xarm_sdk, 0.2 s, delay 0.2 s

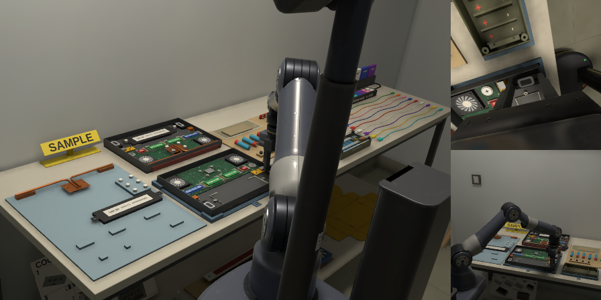R 436 -437 45, -8 0 -100, -100 0 8, 51. Base. Camera -409 768 809, 59 -67 -44, -71 -69 10
arm.set_servo_cartesian([436.0, -437.0, 45.2, 175.2, 0.3, -89.8])
arm.set_gripper_position(396)
base.move(0.0, 0.0, 0.0)

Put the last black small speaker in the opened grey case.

arm.set_servo_cartesian([435.4, -437.4, 45.4, 175.0, 0.2, -89.8])
arm.set_gripper_position(512)
